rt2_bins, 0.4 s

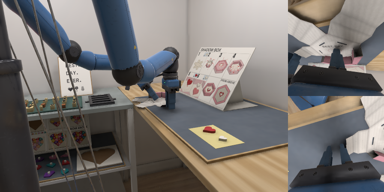R 492 -233 30, 0 0 -100, 75 66 0, 28. L 616 -98 28, 21 -54 -81, 93 36 1, 0. Base. Camera -394 -588 307, 85 47 -23, 48 -88 -4

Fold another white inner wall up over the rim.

0 138 136 132 128 128 128 180 128 128 128 128 128 128 255 128 128 128
